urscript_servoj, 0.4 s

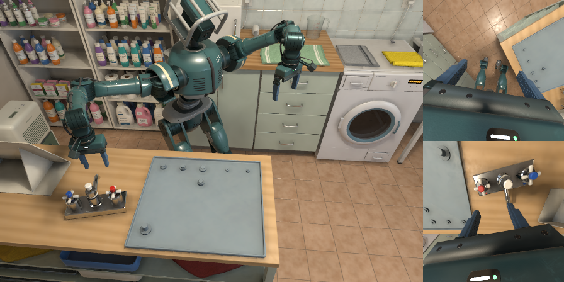R joints 66 113 -55 91 100 -103 15, 227 -630 1074, 0 1 -100, -55 -83 0, 60. L joints 122 18 -96 69 -63 104 -127, 494 86 1192, 0 0 -100, 0 -100 0, 110. Torso joints 383. Base. Camera 1053 -779 1837, -56 48 -68, 66 75 -2
servoj([1.1532, 1.9743, -0.9527, 1.5833, 1.7430, -1.8005, 0.2633]) # right
rq_move(115) # right
servoj([2.1309, 0.3132, -1.6779, 1.2042, -1.0924, 1.8219, -2.2180]) # left
rq_move(0) # left
set_torso([0.383])
set_base([0.000, 0.000, 0.0000])

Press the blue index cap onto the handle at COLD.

halt
